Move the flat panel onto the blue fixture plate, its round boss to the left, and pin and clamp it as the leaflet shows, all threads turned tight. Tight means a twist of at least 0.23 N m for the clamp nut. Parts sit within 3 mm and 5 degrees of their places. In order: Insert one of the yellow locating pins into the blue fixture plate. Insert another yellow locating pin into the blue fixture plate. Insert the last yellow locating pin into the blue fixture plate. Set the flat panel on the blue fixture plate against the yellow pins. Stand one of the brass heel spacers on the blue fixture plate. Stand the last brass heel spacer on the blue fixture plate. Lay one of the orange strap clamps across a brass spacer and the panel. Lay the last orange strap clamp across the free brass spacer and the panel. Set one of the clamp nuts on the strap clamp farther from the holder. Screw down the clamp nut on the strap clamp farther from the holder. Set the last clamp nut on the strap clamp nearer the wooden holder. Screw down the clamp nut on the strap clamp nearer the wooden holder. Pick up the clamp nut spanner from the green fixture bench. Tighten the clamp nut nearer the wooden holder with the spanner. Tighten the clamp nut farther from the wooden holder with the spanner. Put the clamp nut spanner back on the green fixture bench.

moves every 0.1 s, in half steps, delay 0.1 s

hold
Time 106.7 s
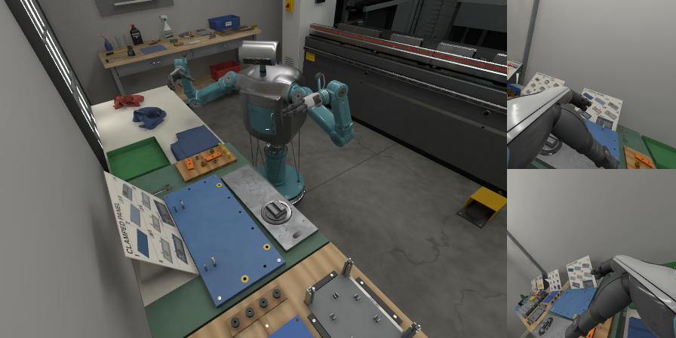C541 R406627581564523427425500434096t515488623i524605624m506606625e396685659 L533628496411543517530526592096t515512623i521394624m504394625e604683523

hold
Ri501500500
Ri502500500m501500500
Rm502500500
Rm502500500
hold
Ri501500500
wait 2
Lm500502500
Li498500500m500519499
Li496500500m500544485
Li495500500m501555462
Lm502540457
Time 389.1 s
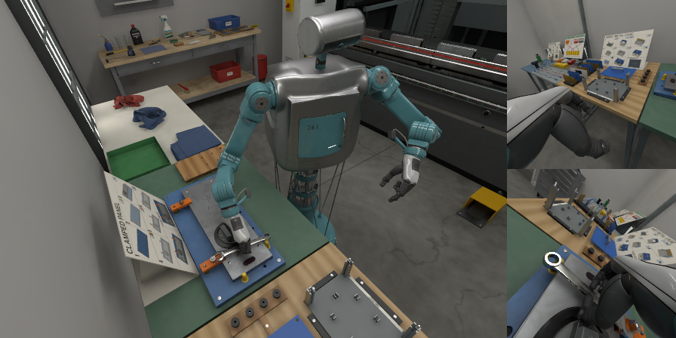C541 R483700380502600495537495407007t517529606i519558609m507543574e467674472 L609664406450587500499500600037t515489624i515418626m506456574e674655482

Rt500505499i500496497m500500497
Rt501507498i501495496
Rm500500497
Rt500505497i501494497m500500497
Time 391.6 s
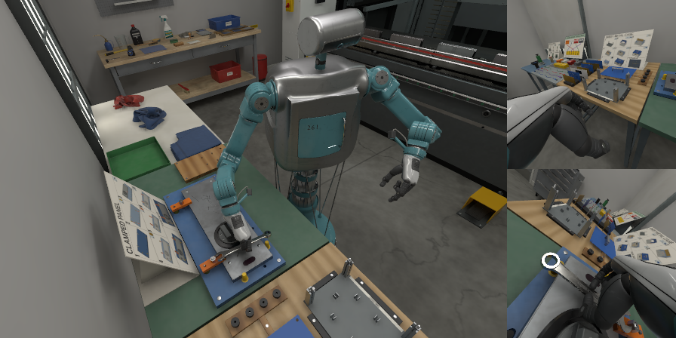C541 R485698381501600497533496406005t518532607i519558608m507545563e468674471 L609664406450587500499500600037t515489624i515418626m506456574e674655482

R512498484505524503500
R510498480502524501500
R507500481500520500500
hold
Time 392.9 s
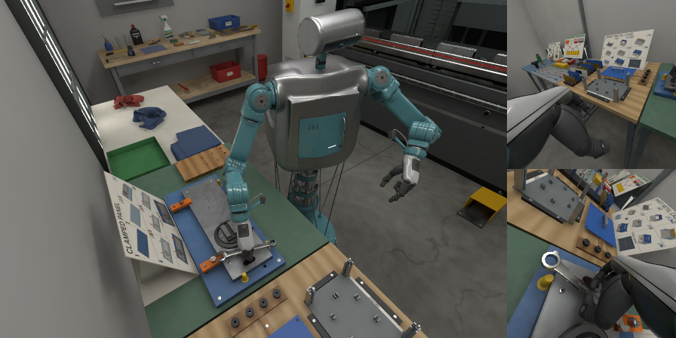C541 R486699377494599513512514402005t518532606i519558608m507545563e473673460 L609664406450587500499500600037t515489624i515418626m506456574e674655482

R492498498
R493498496
R491498495
R490500497
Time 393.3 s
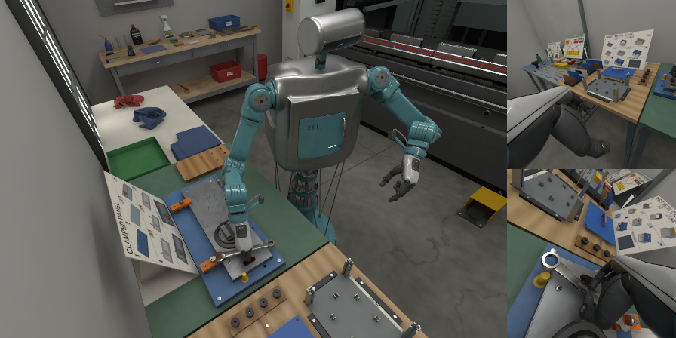C541 R485698376494599513512514402005t518532606i519558608m507545563e473673459 L609664406450587500499500600037t515489624i515418626m506456574e674655482

R489500496
R487500495
R487498495
hold
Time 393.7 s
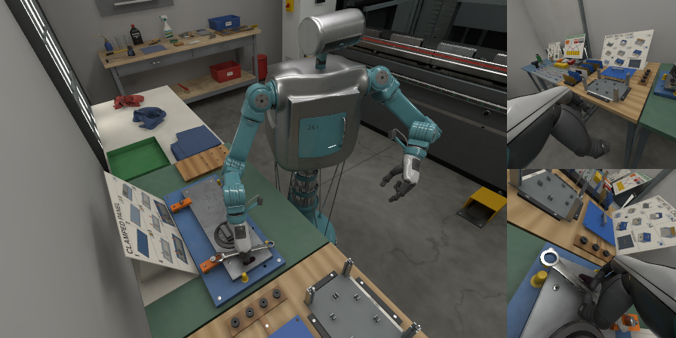C541 R484699375494599513513514402005t520532607i519558608m507545563e472672459 L609664406450587500499500600037t515489624i515418626m506456574e674655482

hold
hold
R494500499
hold
hold
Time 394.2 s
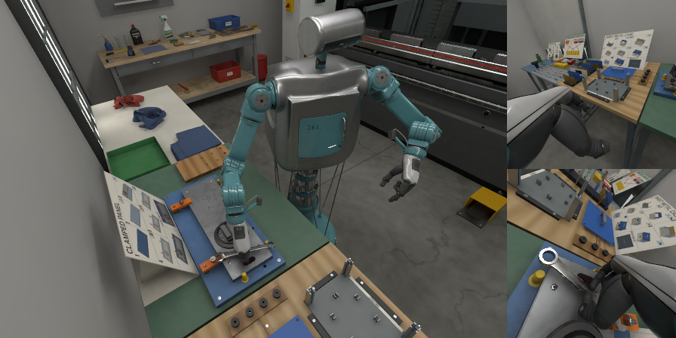C541 R483699375494599513513514402005t519532606i519558608m507545563e472672459 L609664406450587500499500600037t515489624i515418626m506456574e674655482

R499498502
R502498504502500501500
R503500507512494503500
R503498507520490505500
R501498505517492503500
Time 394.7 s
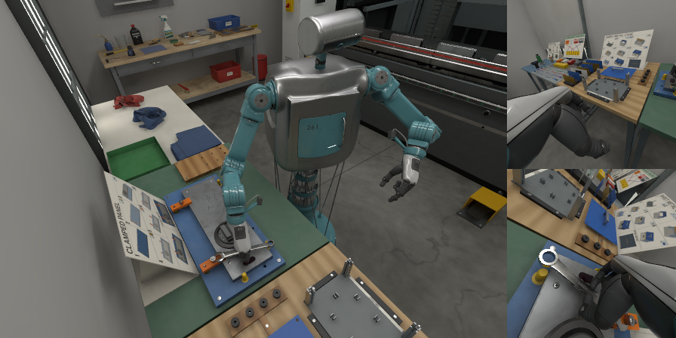C541 R483698376491597520516522404005t518532606i519558608m507545563e472671456 L609664406450587500499500600037t515489624i515418626m506456574e674655482

R501498503
hold
hold
hold
hold
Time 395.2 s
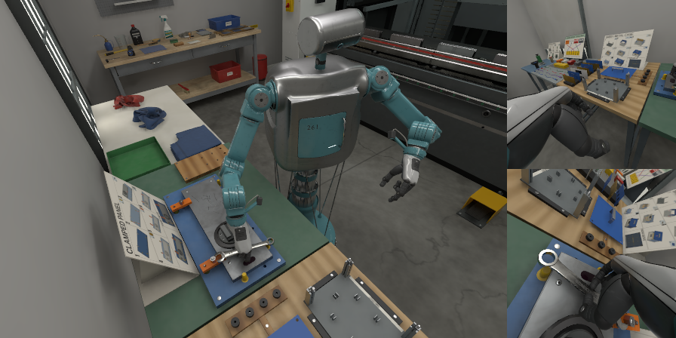C541 R483698377491597523517525405005t518532606i519558608m507545563e471670454 L609664406450587500499500600037t515489624i515418626m506456574e674655482

hold
R498500499497500501500
R498500496495502501500
R497500498495502501500
R495500497
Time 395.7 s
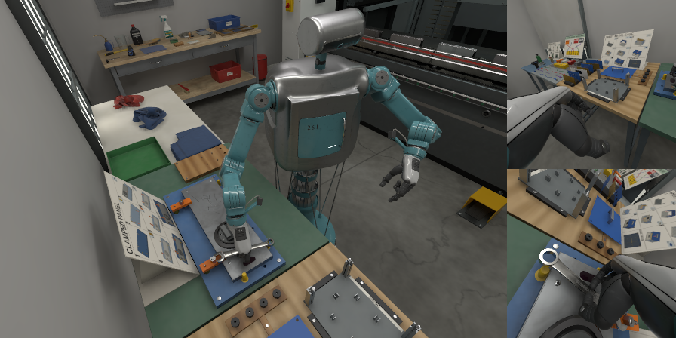C541 R483698376490597521516523404005t518532606i519558608m507545563e471670455 L609664406450587500499500600037t515489624i515418626m506456574e674655482

R493500496
R493498496
R492498498
R492498498t498504495i500495498
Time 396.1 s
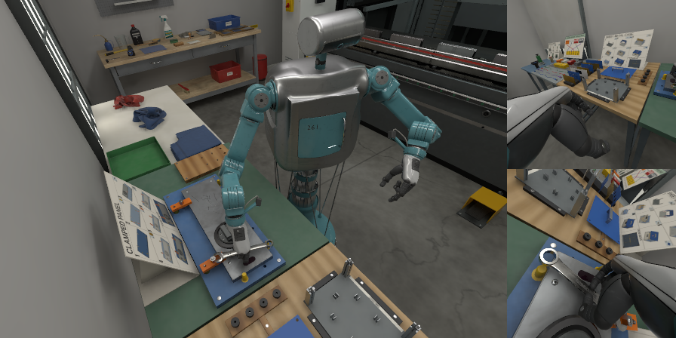C541 R482698376490597520516522404005t519532606i519558608m507545563e471670455 L609664406450587500499500600037t515489624i515418626m506456574e674655482

R492500498
R495500497
hold
hold
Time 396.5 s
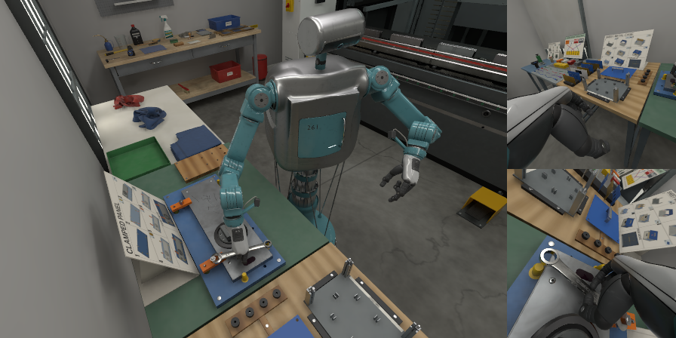C541 R481698375490597520516522404005t518532606i518559608m507545563e471670455 L609664406450587500499500600037t515489624i515418626m506456574e674655482

hold
R501498494502506501500
R504498486502514501500
R503498479502524501500
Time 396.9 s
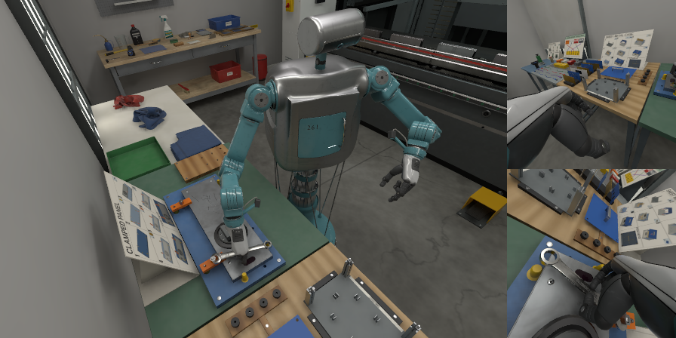C541 R481698374490597521513522403005t518532606i518559608m507545563e471670454 L609664406450587500499500600037t515489624i515418626m506456574e674655482

R504500474500530500500
R504500470500532500500t499504496i501493497
R502500469499534502500
R499500467499536502500
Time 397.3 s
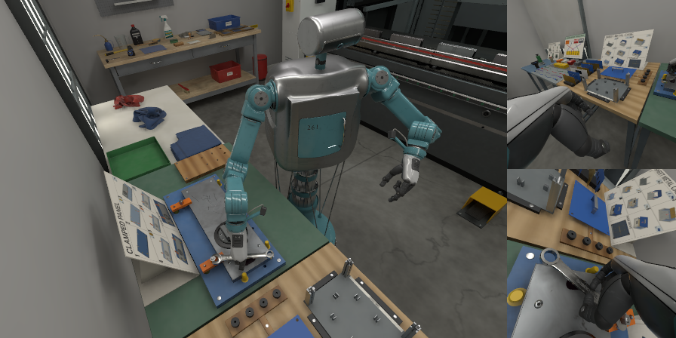C541 R482698369495597523492523403005t518532606i518559608m507545563e475669449 L609664406450587500499500600037t515489624i515418626m506456574e674655482

R496498467500538500500
R494498466500538500500
R493498468500536500500
R491500472499532502500
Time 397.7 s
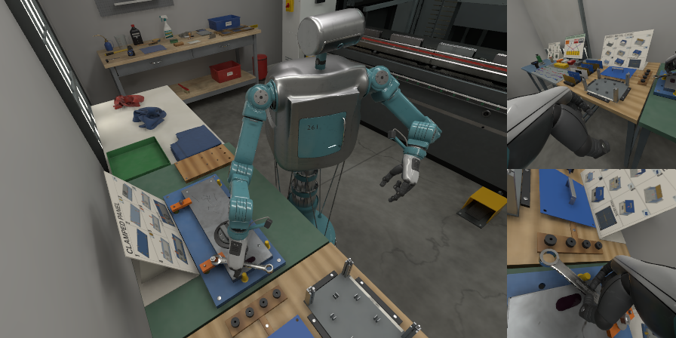C541 R481698363501597524465523409005t517532606i518559608m507545563e481667443 L609664406450587500499500600037t515489624i515418626m506456574e674655482

R490498473497528501500
R492498479497522501500
R493498484500516500500
R495498488500508500500
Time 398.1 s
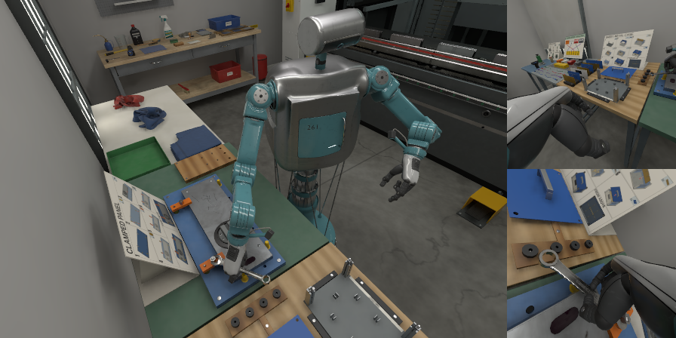C541 R480698359506597523449523417005t517532606i518559608m507545563e484665438 L609664406450587500499500600037t515489624i515418626m506456574e674655482

hold
hold
R499498497
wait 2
R500500500500494500500
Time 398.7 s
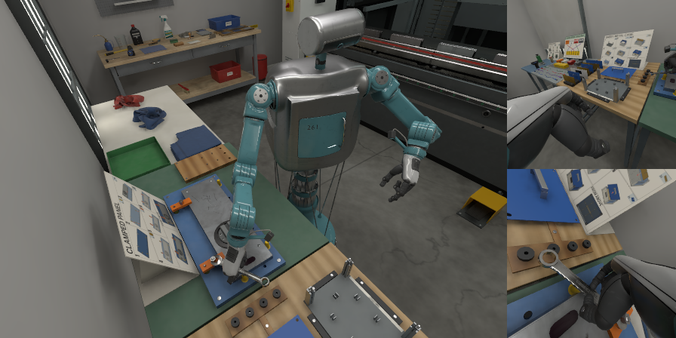C541 R479698358506597523447523418005t517532606i518559608m507545563e485664437 L609664406450587500499500600037t515489624i515418626m506456574e674655482

R502500504500488500500
R512498503500486500500
R521498501500490500500i501494498
R529498499498494499500
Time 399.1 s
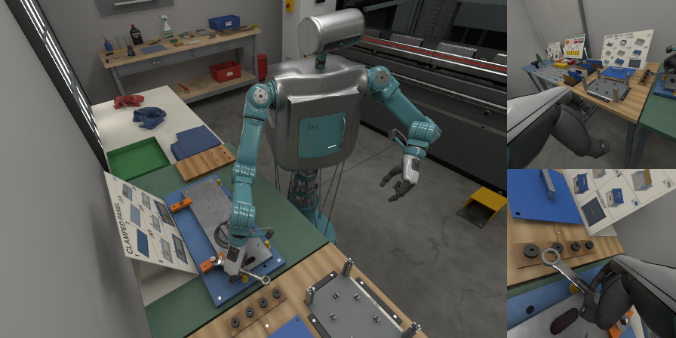C541 R482698358505597523453522415005t517532606i518559608m507545563e485665438 L609664406450587500499500600037t515489624i515418626m506456574e674655482

R525498496
R515500498500498500500
hold
R502500501
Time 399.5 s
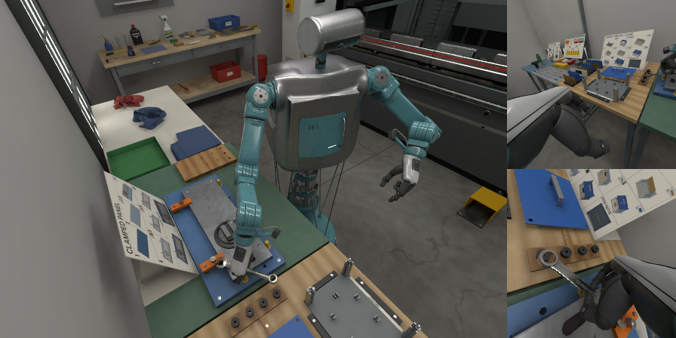C541 R485698358504597523454522414005t517532606i518559609m507545563e486665438 L609664406450587500499500600037t515489624i515418626m506456574e674655482

hold
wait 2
R504486500491502507500
R510470503481504512500
R508458514474506517500
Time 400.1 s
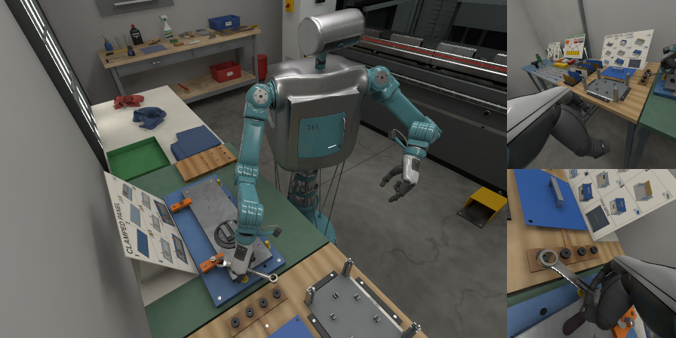C541 R486696358502598519453517414005t517532606i518559609m507545563e487666438 L609664406450587500499500600037t515489624i515418626m506456574e674655482

R498458531471506518500
R473472565480506509500
R447488597492506502500
R432496613499508497500
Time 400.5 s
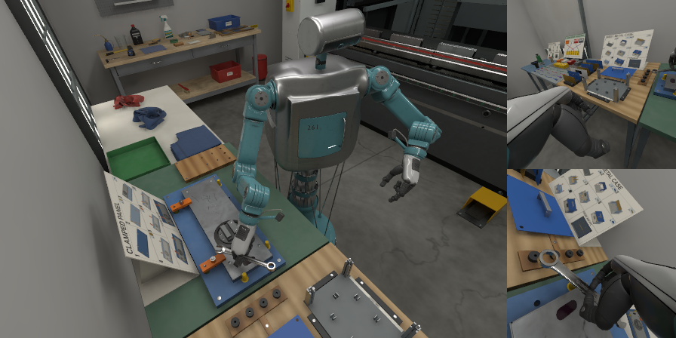C541 R483689367494600502448498414005t517532606i518559609m507545563e484672449 L609664406450587500499500600037t515489624i515418626m506456574e674655482

R430496617499508497500
R429496619501506498500
R429498616502506497500
R421498605500506496500
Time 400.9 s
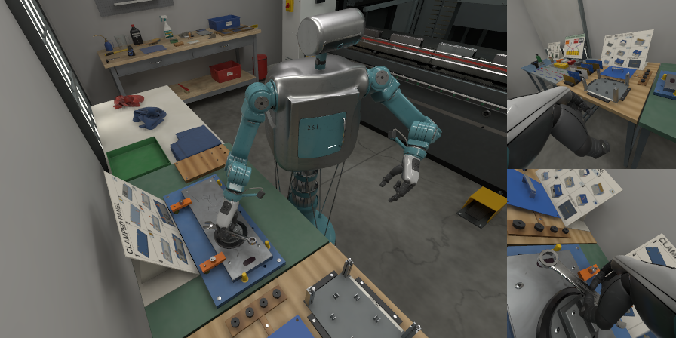C541 R468688391495600501444498417005t517532606i518559609m507545563e474677471 L609664406450587500499500600037t515489624i515418626m506456574e674655482

R412498589500506496500
R400498582501506498500
R392498584501508498500
R391498598499514497500
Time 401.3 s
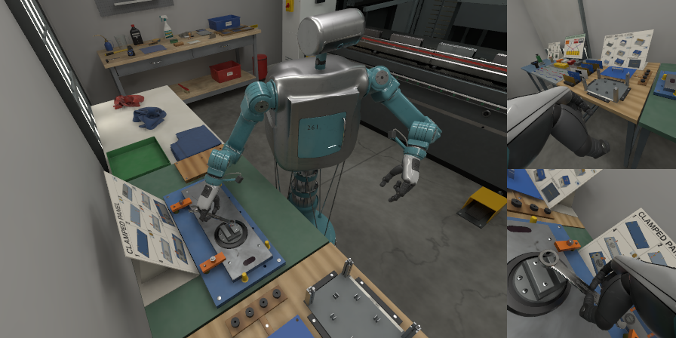C541 R447688412498600500440499420005t517532606i518559609m507545563e468675496 L609664406450587500499500600037t515489624i515418626m506456574e674655482

R396498608498522499500
R405500613499538502500
R413502611501554503500
R425506607501570503500
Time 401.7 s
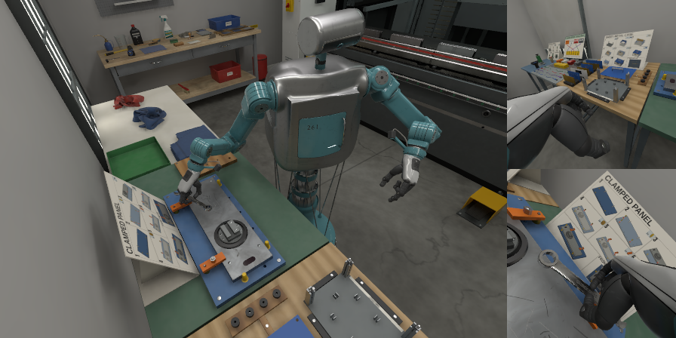C541 R428688433499600499426499433005t517532606i518559609m507545563e470673508 L609664406450587500499500600037t515489624i515418626m506456574e674655482

R437508602501582503500
R453508602501588503500
R464506604502588504500
R465506602501588505500
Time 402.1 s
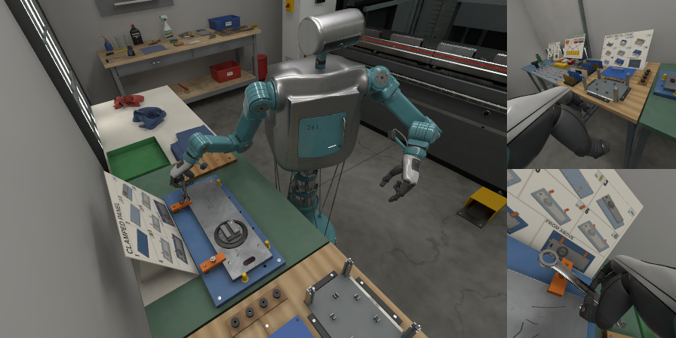C541 R416689455498600500401498485005t517532606i518559609m507545563e479675511 L609664406450587500499500600037t515489624i515418626m506456574e674655482

R461508598501588505500
R446512582501582503500e483506466
R431518561501572503500e459498459
R421526532501554503500
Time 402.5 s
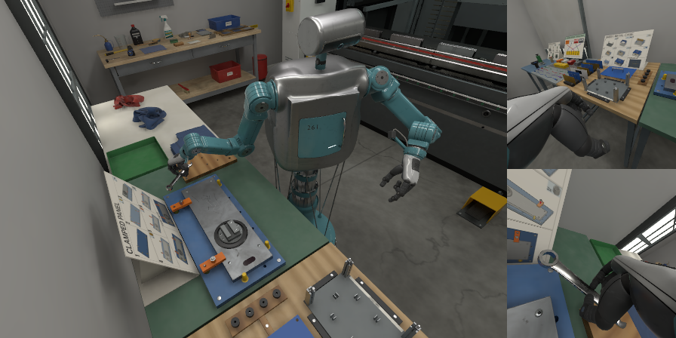C541 R406691474496600502410496543005t517532606i518559609m507545563e481677507 L609664406450587500499500600037t515489624i515418626m506456574e674655482

R421536504502536501500
R421544476502518501500
R421550460
R426552456
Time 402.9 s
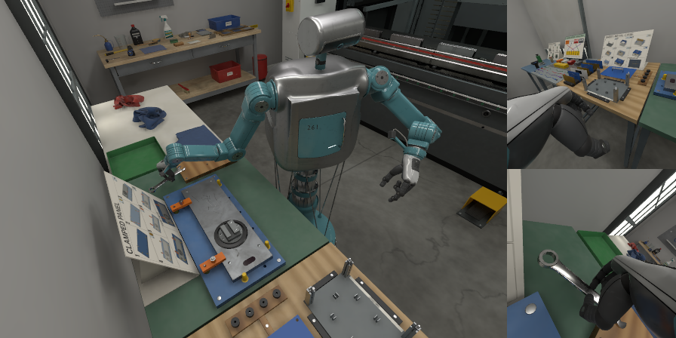C541 R389700474496600503422495562005t517532606i518559609m507545563e471676497 L609664406450587500499500600037t515489624i515418626m506456574e674655482

R436552459
R454546468
R473540479
R488530488
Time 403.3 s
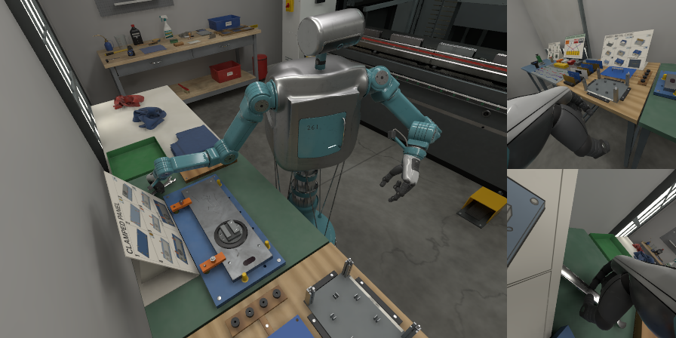C541 R377710468496600503422495562005t517532606i518559609m507545563e462672488 L609664406450587500499500600037t515489624i515418626m506456574e674655482

R497520493
R500514496t501502498i502492496
hold
hold
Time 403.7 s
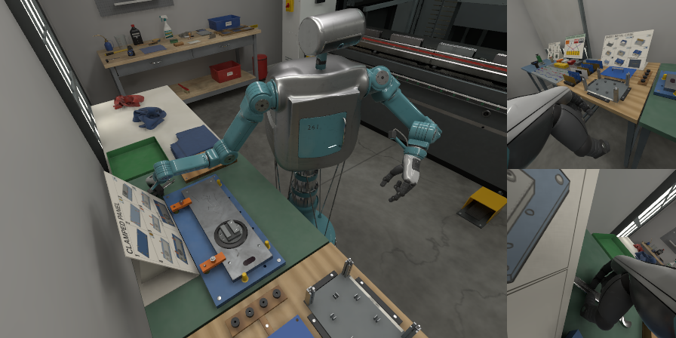C541 R376713467495600503422494562005t517533604i518561609m507545563e462672487 L609664406450587500499500600037t515489624i515418626m506456574e674655482

hold
Rt500501500i500493497
Ri500498499
Rt500499500i501500500
Rt500498500i501501500
Rt500497501i500502500
Rt500497501i500503501
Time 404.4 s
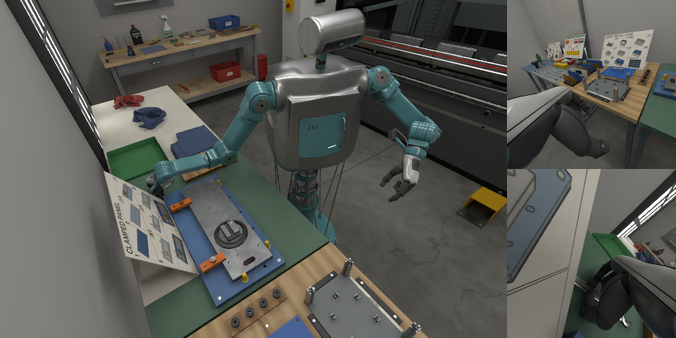C541 R376713467495600503422494562007t517532604i519562608m507545563e462672487 L609664406450587500499500600037t515489624i515418626m506456574e674655482

Rt500494501i499508501m500499502
Rt500487502i498515500m500499505
Rt499485501i497517499m500500506
Rt499487501i497513499m500500506
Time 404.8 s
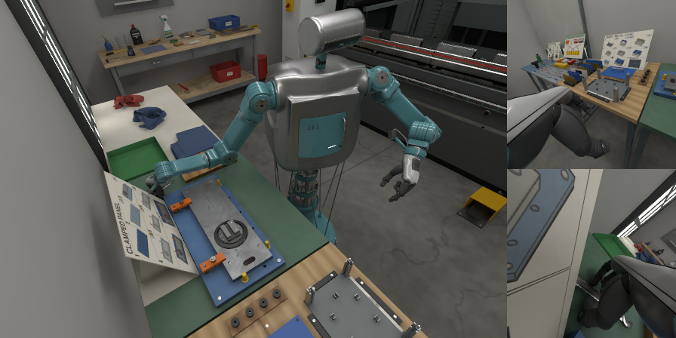C541 R376713467495600503422494562019t516524605i518572608m507544566e462672487 L609664406450587500499500600037t515489624i515418626m506456574e674655482

R504506498t499489501i499502500m499500506
R504498498t500491500i500496501m499499505
R505486499m500499503
R508468502499500502500e501500514
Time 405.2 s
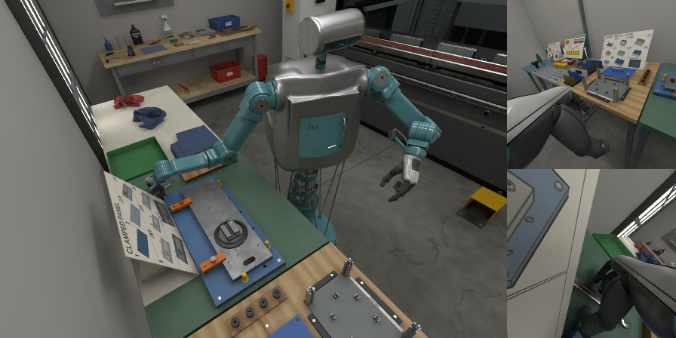C541 R376712467496600503422495562032t515513608i516576608m506544573e462672487 L609664406450587500499500600037t515489624i515418626m506456574e674655482

R516452507493498503500t501502499m500500501
R540444524483492509500t500504499i500498499
R562438541474488512500t501507499i501496499m500500498
R573436553469486517500t500503500i500501500m501500500
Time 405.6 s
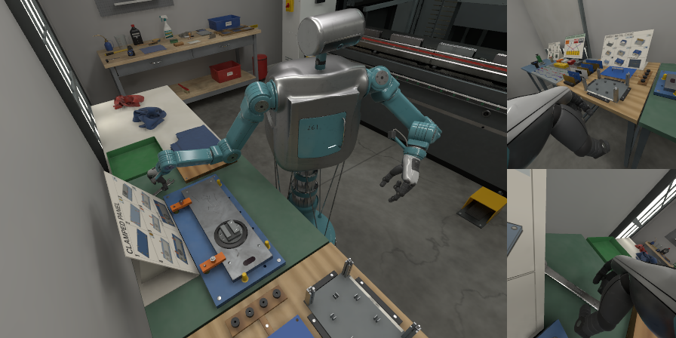C541 R382702470491599494420496559028t516515607i516574608m506544574e465674492 L609664406450587500499500600037t515489624i515418626m506456574e674655482

R576436552467484516500t501502499m500500501
R574440548470486515500m500500501e586512563
R565446543474488512500
R546462532480490509500
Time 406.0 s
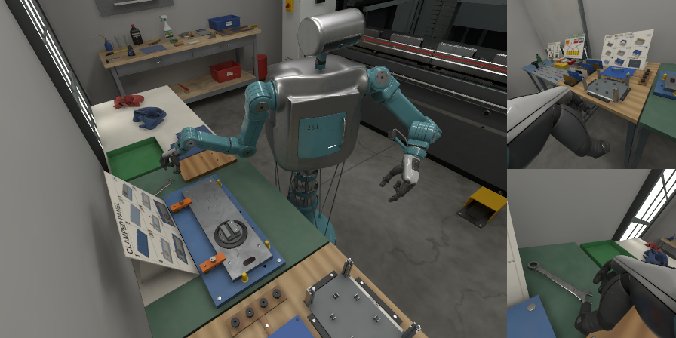C541 R397689479482594472414499551026t517518606i516575608m506544574e484679506 L609664406450587500499500600037t515489624i515418626m506456574e674655481

R528476519485494505500
R514490508
R503498502497498501500
R500500500
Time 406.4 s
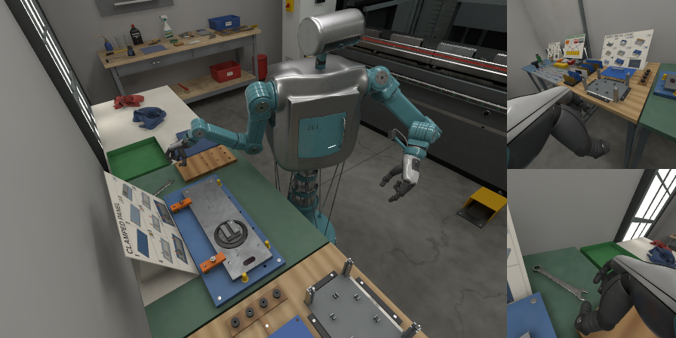C541 R402684482479590463412500548026t517518606i516575608m506544574e493679511 L609664406450587500499500600037t515489624i515418626m506456574e674655481

hold
hold
hold
hold
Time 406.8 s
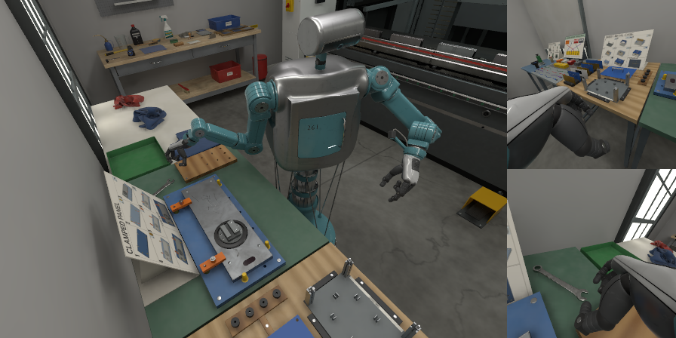C541 R402684483480590462412500547026t517519606i516575608m506544574e493679512 L609664406450587500499500600037t515489624i515418626m506456574e674655481

hold
hold
hold
hold
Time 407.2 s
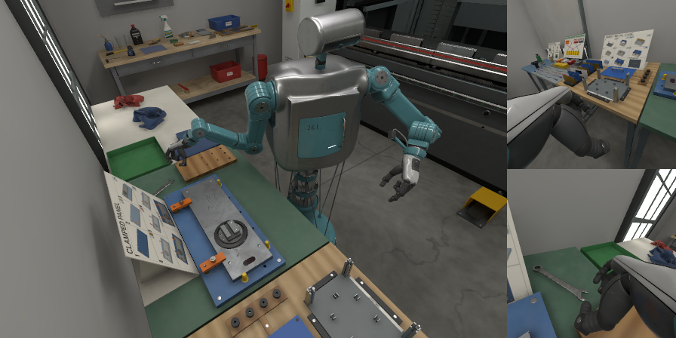C541 R402684483480590462412500548026t517519606i516575608m506544574e493679512 L609664406450587500499500600037t515489624i515418626m506456574e674655482

done
